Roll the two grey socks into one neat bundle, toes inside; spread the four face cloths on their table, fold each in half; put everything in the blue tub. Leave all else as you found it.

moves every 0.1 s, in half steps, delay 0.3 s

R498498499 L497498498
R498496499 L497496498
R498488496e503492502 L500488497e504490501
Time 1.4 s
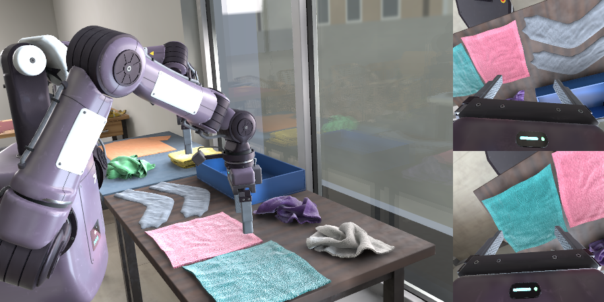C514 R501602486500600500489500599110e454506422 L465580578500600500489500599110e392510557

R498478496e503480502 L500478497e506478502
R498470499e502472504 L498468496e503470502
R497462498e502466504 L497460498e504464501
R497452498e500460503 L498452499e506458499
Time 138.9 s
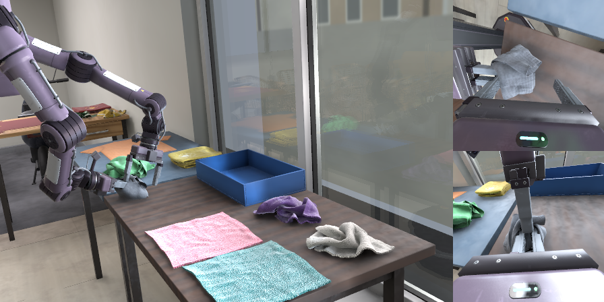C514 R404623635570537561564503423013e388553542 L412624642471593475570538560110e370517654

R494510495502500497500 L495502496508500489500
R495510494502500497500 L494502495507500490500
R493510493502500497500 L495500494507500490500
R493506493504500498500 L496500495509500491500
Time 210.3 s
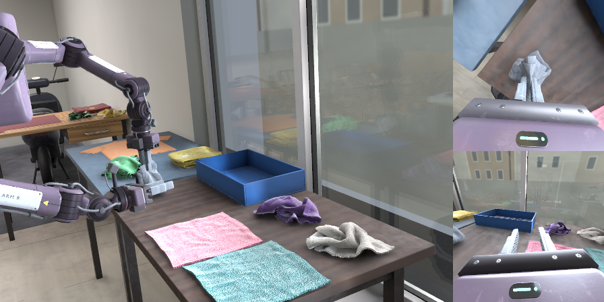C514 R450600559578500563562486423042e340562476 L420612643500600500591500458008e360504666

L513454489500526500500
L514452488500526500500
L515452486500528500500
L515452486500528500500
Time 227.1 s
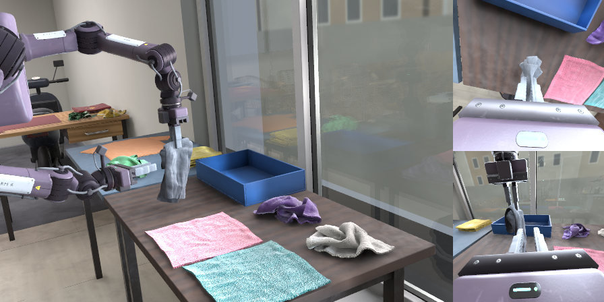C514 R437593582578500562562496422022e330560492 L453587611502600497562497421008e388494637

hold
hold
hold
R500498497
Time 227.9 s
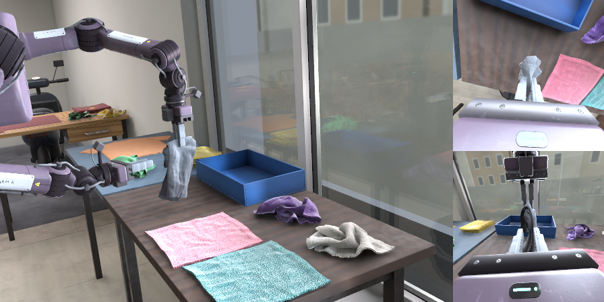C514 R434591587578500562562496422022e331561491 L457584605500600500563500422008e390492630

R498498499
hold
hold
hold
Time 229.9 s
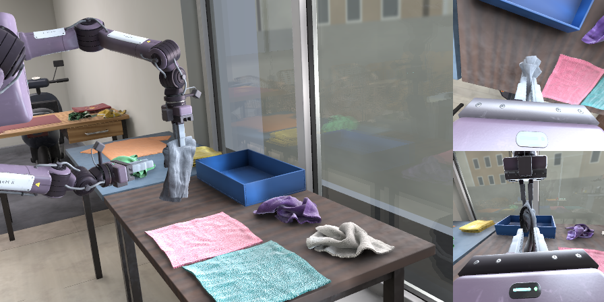C514 R434591587578500562562496422022e331561491 L456584605500600500563500422008e390492630

hold
hold
hold
hold
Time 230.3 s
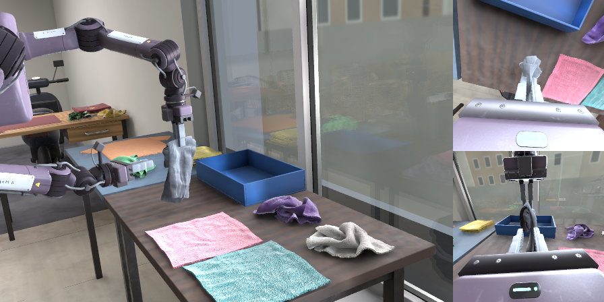C514 R434591587578500562562496422022e331561491 L456584605500600500563500422008e390492630

hold
hold
hold
R512500511503500502500
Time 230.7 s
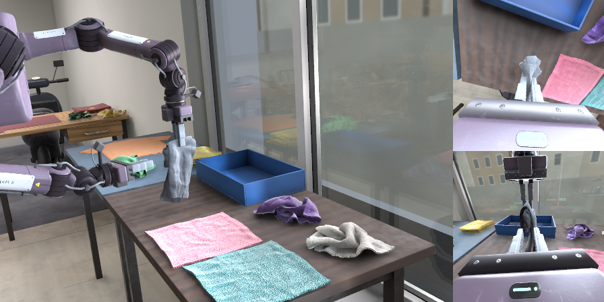C514 R434591587578500562562496422022e331561491 L456584605500600500563500422008e390492630

R524504522505500504497e529522518
R527504524505500504500e533524519
R525504523505500504500
R520502520505500504500
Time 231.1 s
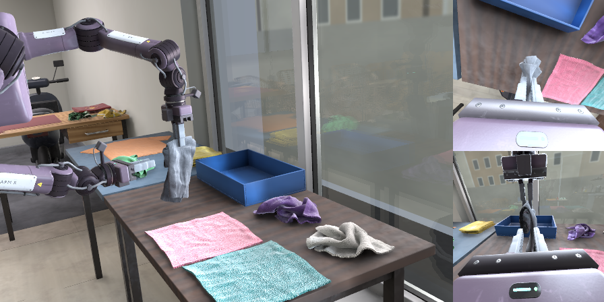C514 R435591588578500562562498422022e332561492 L456584605500600500563500422008e390492630

R518498516505500504500e526514512 L496498499
R515498513
R513500512
R510500510
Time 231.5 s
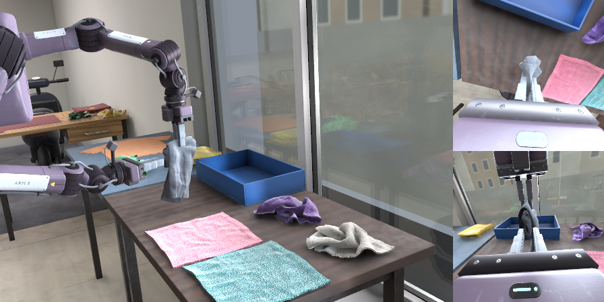C514 R442592594578500562562503422019e337565497 L457584605500600500563500422008e390492630

R509498509500500500497
R505498504
hold
R497498498500500500508
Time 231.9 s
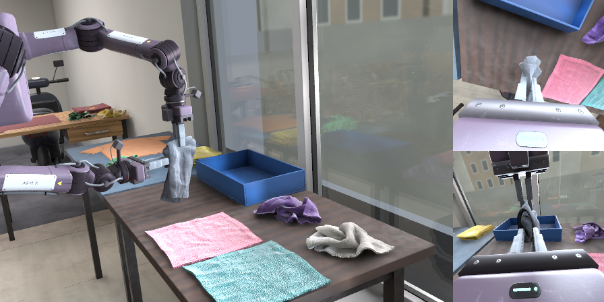C514 R445592596578500562562504422019e341567499 L457584605500600500563500422008e390492630

hold
hold
hold
hold
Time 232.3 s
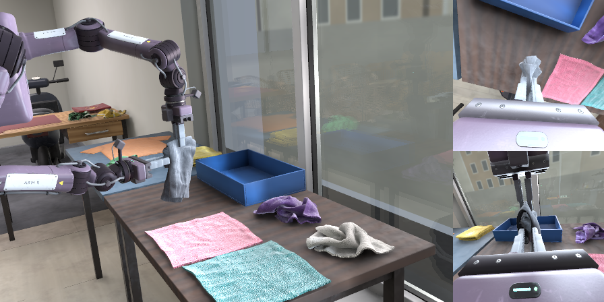C514 R445592596578500562562504422016e342568499 L456584605500600500563500422008e390492630

hold
R496500505502500501497
R494500508e511506498
R494498508503500502500
R495498506503500502500
hold
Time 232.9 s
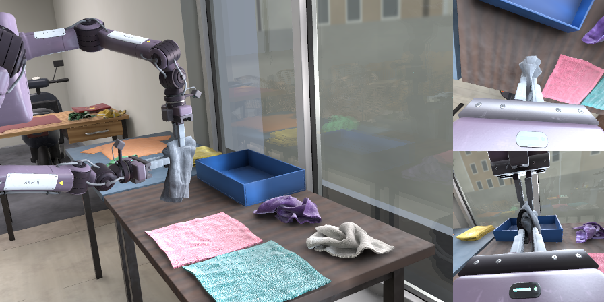C514 R445592597578500562562505422017e342568500 L456584605500600500563500422008e390492630

hold
hold
hold
hold
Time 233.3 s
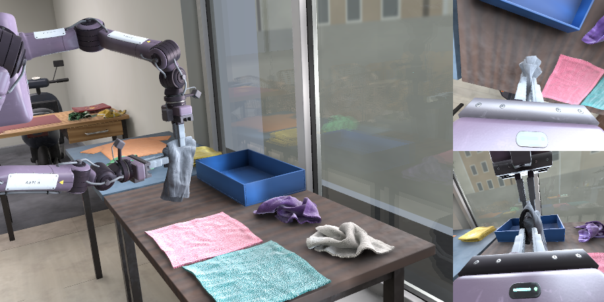C514 R445592598578500562562507422014e343568499 L456584605500600500563500422008e390492630

hold
hold
hold
hold
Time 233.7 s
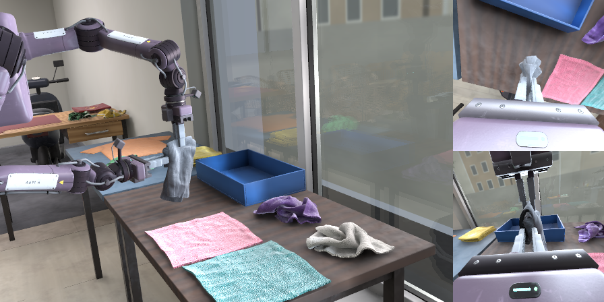C514 R445592598578500562562507422014e343568499 L456584605500600500563500422008e390492630

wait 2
R475500487500500500503
R453500473500500500504
R449498468e462478475
R459498468500500500506e468480479
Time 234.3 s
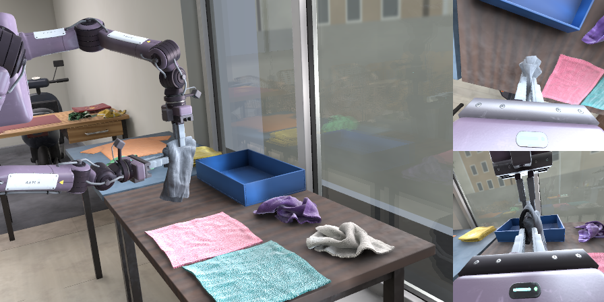C514 R445592598578500562562507422014e343568499 L456584605500600500563500422008e390492630

R470500470
R480500473501500498505 L499502502
R490500470496500495500e486488485 L498512503
R496498465490500490506e483486490 L494524505
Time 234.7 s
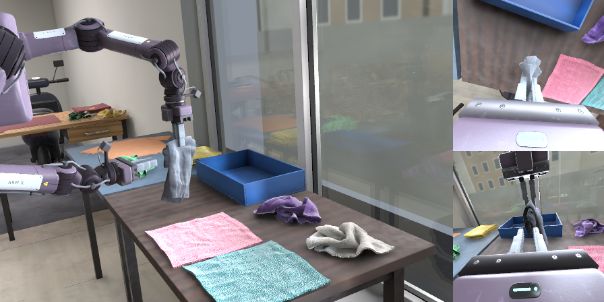C514 R435592592578500562562507422020e335563494 L456584605500600500563500422008e390492630

R499498467485500489500e489490487 L490536510
R502498474482500487500 L487544518
R501498486467500474500 L480548535500502500500
R501500496451500459503 L473546547
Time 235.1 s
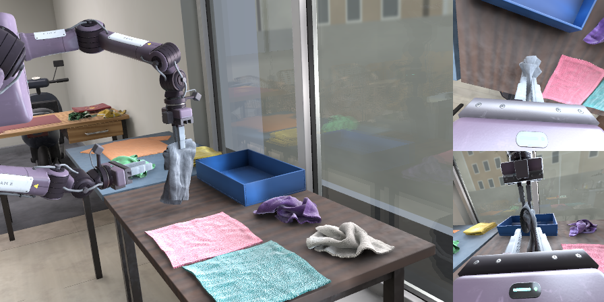C514 R433592585578500562562502422031e331560490 L456587606500600500563500422008e390493631

R499498502444500454500 L467548560500504500500
R497498500444500454500 L461550568
R497500498442500453500 L458552568501504498500
R498500499442500453504 L460554565501504498500
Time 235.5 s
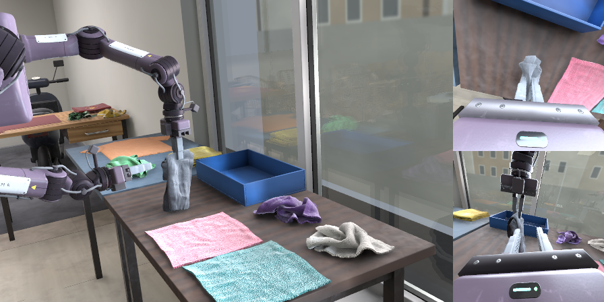C514 R433592582578500562561477424034e332560485 L453596611500600500562500421008e388498636

R497498500444500454500 L464554560502504501500
R498500499443502456500e530510482 L467552555502504501500
R500500497443502456500 L468552551500504500500
R498498499442500453504 L470550548500504500500
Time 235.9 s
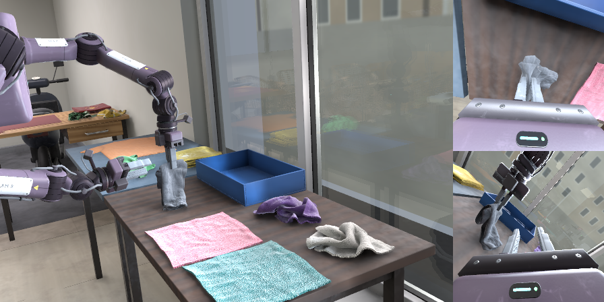C514 R433592582578499563540423450038e337562481 L444610628500600500559500419008e382503646

R497498500442500453500 L475542538500506500500
R498498499444500454500 L481530526501506498510
R500500497443500456500 L488514513501502498507
R500498497443500456505 L496502502500500500522
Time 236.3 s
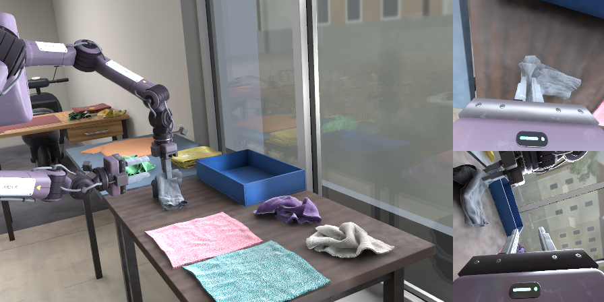C514 R433592582578500562508401490042e343563476 L437622640500600500556500417008e377509651

R498498499444500454500 L500496497
R498500499444500454500 L498492496502500501531
R498498499442500453500 L500480493e505486496
R498498499442500453503 L501466488500500500515e506472499
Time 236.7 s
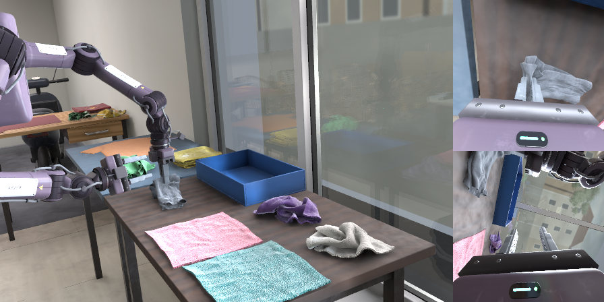C514 R433592582578500562474409533047e349564473 L435626644501600499554499416008e375511653

R498498499444500454500 L501448481e501470506
R498500499448502460500 L500442480e500470507
R498498499467502474500 L501462486
L499486494
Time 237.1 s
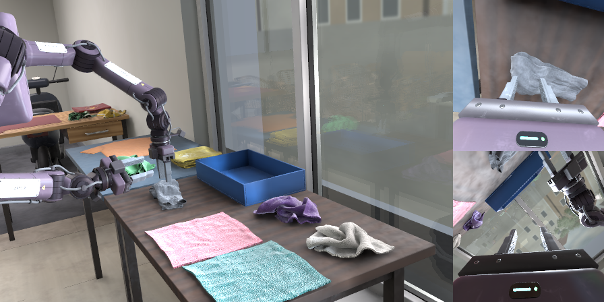C514 R433592582578500563450440562050e355565471 L435623643500600500554500416046e376507653

hold
hold
R498500499467500474500 L503506485
R498500499434500447500 L508510469500502500500
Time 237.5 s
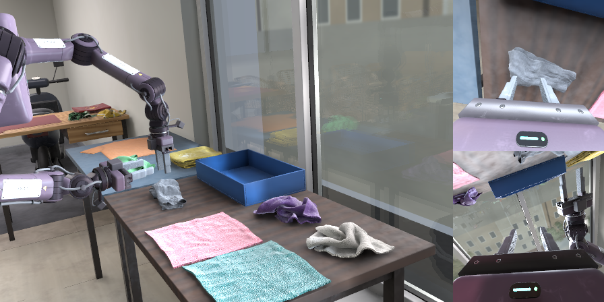C514 R433592582578500562440476576050e358566470 L436614639500600500554500416047e375503654

R500498497425500440500 L510510463
R500498497425500440500 L511510464501502498500
R498498499425500440500e540502497 L510512463501504498500
R497500500423500439500 L509512464
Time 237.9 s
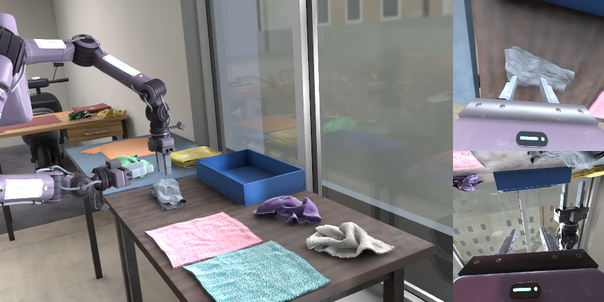C514 R433592582578499562438507578050e361566470 L437615636500600499554499416047e377504652

R497500500423500439500 L510510465500502500500
R498498499424500438500 L510510465
R498498499424500438500 L510510463500502500500
R498498499425502440503 L510512463500504500503
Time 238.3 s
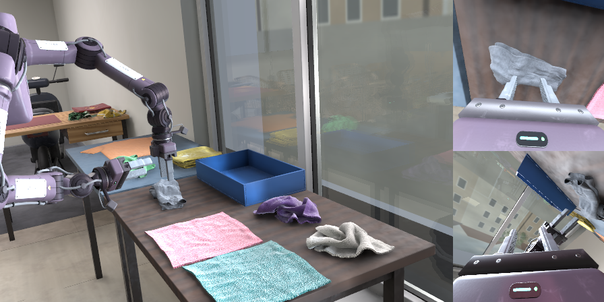C514 R433592582578500563457573553050e369566468 L439618628501600500552500415047e380506648

R497498500425502440500 L510512465
R497498500423500439505 L507510466500502500500
R498500499423500439500 L507510466
R498500499426500439500 L509512464500502500500
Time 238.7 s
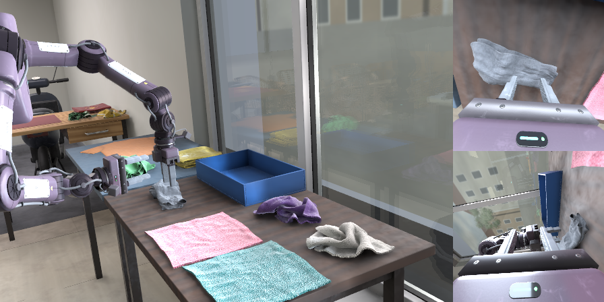C514 R433592582578500562500600500050e375567468 L442621621500600500550500414047e384509642

R497498500424500438500e532500506 L510512465
R497498500428500443500 L511508468501502498500
R497498500456500465500 L504504481
R497500500
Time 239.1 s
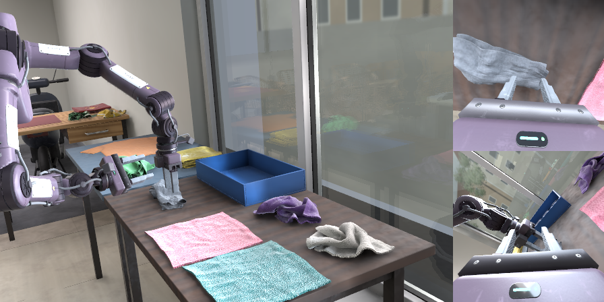C514 R433592582578500562543573447055e381566469 L445624613500600500549500413050e387512635

L497498500498500499500
hold
R497498500500500500500
hold
